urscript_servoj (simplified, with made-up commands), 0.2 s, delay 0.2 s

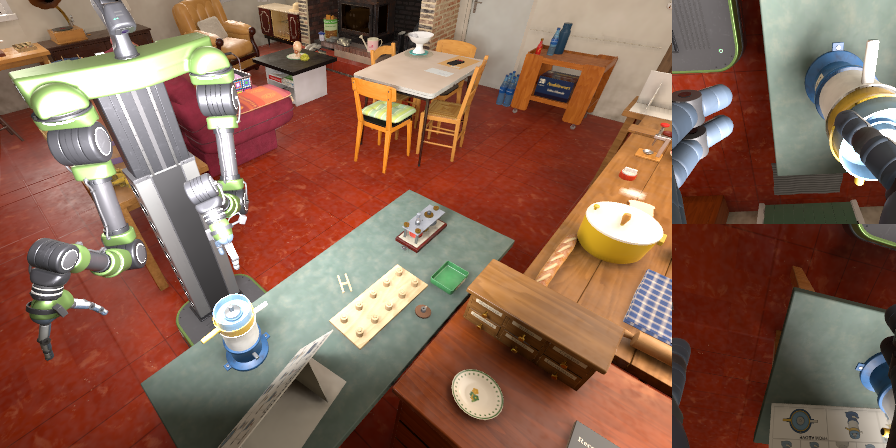R joints 34 9 133 -23 -107 -158, 385 -479 1066, 0 0 -100, -34 94 0, 126, tips 0 -75 145, 12 74 147, -12 74 146. L joints -40 18 123 -21 -104 -159, 457 -47 1078, 0 1 -100, 99 -13 0, 70, tips 0 44 146, 12 -43 147, -12 -43 147. Torso joints 666. Base. Camera 1253 -320 1875, -55 51 -66, 70 72 -3
right: servoj([0.5995, 0.1619, 2.3193, -0.4019, -1.8606, -2.7588])
right: rq_move(0)
right: set_thumb([0.000, -0.075, 0.145])
right: set_index([0.012, 0.074, 0.147])
right: set_middle([-0.012, 0.074, 0.146])
left: servoj([-0.7040, 0.3126, 2.1381, -0.3717, -1.8152, -2.7829])
left: rq_move(114)
left: set_thumb([0.000, 0.044, 0.146])
left: set_index([0.012, -0.043, 0.147])
left: set_middle([-0.012, -0.043, 0.147])
set_torso([0.666])
set_base([0.000, 0.000, 0.0000])

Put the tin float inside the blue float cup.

halt
